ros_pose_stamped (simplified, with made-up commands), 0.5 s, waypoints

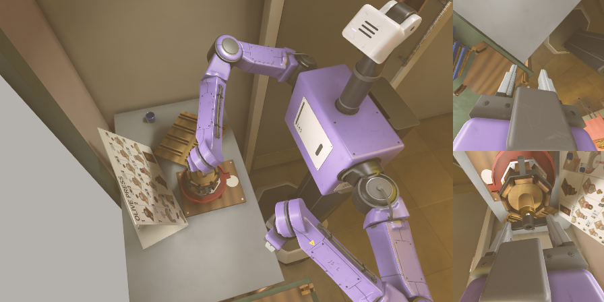R 480 -59 232, 3 -41 -91, 100 8 0, 73. L 331 262 260, 0 0 -100, -87 -49 0, 47. Base. Camera 541 406 1085, -16 -49 -86, -96 28 2
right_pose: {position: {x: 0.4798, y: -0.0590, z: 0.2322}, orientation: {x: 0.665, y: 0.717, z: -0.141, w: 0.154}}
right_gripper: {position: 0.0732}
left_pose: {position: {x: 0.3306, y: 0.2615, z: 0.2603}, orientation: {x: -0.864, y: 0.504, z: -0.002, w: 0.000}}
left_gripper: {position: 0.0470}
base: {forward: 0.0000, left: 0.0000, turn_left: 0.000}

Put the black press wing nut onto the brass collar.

right_pose: {position: {x: 0.4808, y: -0.0597, z: 0.2301}, orientation: {x: 0.774, y: 0.598, z: -0.165, w: 0.129}}
right_gripper: {position: 0.0632}
left_pose: {position: {x: 0.3313, y: 0.2616, z: 0.2603}, orientation: {x: -0.864, y: 0.504, z: -0.001, w: 0.000}}
base: {forward: 0.0002, left: 0.0000, turn_left: 0.000}
